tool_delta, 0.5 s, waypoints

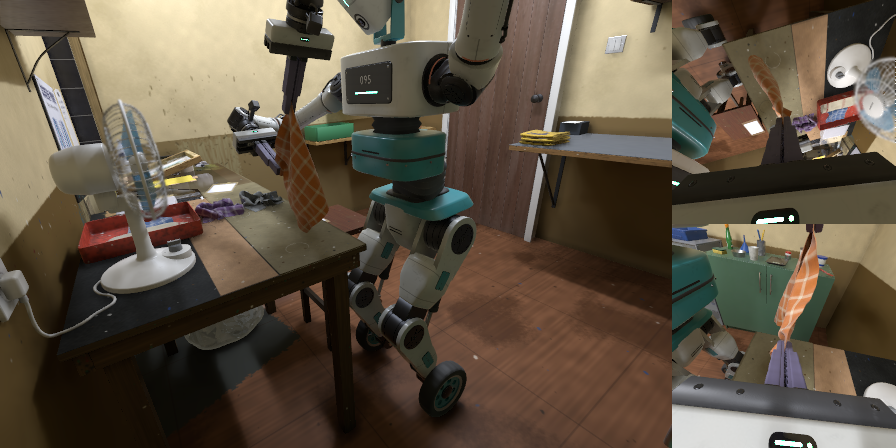R -173 187 888, 54 49 -69, -79 0 -61, 2. L -110 24 777, -31 88 36, -87 -11 -47, 2. Base. Camera 1134, -2 38 93, 100 6 0

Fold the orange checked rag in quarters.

R503481456496472503501 L525476516506479492501 B500500500
